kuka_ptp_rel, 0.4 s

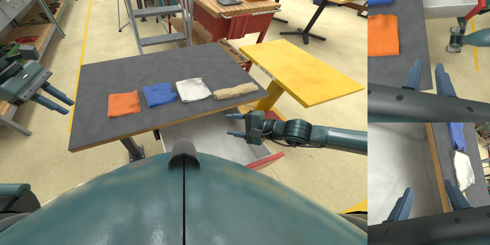R joints 66 75 -104 122 -138 8 -48, 412 -183 852, 52 65 -56, 59 20 78, 59. L joints 108 85 -105 107 -65 83 -69, 383 358 990, 0 -42 -91, -100 -1 0, 26. Torso joints 381. Base. Head 0 54. Camera 102 0 1299, 58 0 -81, 0 -100 0

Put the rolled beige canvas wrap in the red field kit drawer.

R: PTP_REL {A1 18.66, A2 -8.85, A3 -6.54, A4 -7.48, A5 24.28, A6 15.89, A7 -8.07}
R: GRIP(65.5)
L: PTP_REL {A1 0.00, A2 -0.02, A3 0.01, A4 -0.05, A5 0.02, A6 0.02, A7 -0.02}
